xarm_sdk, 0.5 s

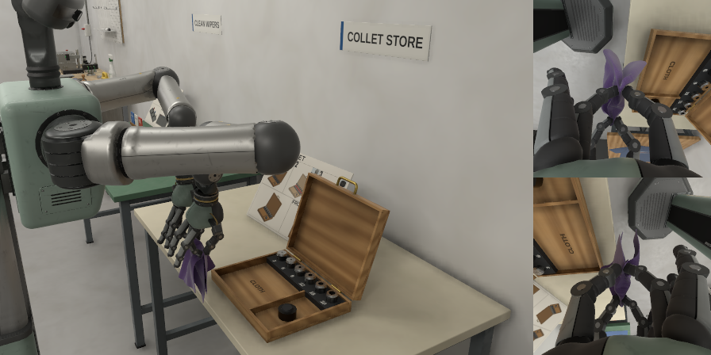R 354 -91 191, -3 17 -98, -100 -2 3, 0, tips 0 -9 145, 23 78 145, 0 9 147, -23 78 145. L 364 2 192, 0 -17 -99, 100 2 0, 1, tips 0 8 145, 23 -86 142, 0 -10 147, -23 -83 143. Base. Camera -36 -1144 788, 45 83 -34, 88 -48 -1
right.set_servo_cartesian([354.3, -90.5, 191.1, 178.5, 9.8, -89.3])
right.set_gripper_position(2)
right.move_thumb(0.0, -9.4, 145.0)
right.move_index(23.0, 77.8, 145.4)
right.move_middle(0.0, 8.6, 146.7)
right.move_ring(-23.0, 77.8, 144.9)
left.set_servo_cartesian([364.1, 1.8, 191.6, -179.9, 9.7, 91.0])
left.set_gripper_position(6)
left.move_thumb(0.0, 8.5, 145.2)
left.move_index(23.0, -86.4, 141.6)
left.move_middle(0.0, -10.1, 146.7)
left.move_ring(-23.0, -82.6, 143.1)
base.move(0.0, 0.0, 0.0)

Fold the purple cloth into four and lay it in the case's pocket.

right.set_servo_cartesian([354.9, -89.1, 191.0, 178.4, 9.7, -89.3])
right.set_gripper_position(0)
right.move_thumb(0.0, 3.4, 139.1)
right.move_index(23.0, 77.6, 145.5)
right.move_middle(0.0, -10.2, 137.9)
right.move_ring(-23.0, 78.5, 144.6)
left.set_servo_cartesian([364.6, 3.2, 191.4, -179.9, 9.8, 91.0])
left.set_gripper_position(0)
left.move_thumb(0.0, 1.5, 142.3)
left.move_index(23.0, -90.4, 138.4)
left.move_middle(0.0, -1.1, 143.5)
left.move_ring(-23.0, -82.5, 143.2)
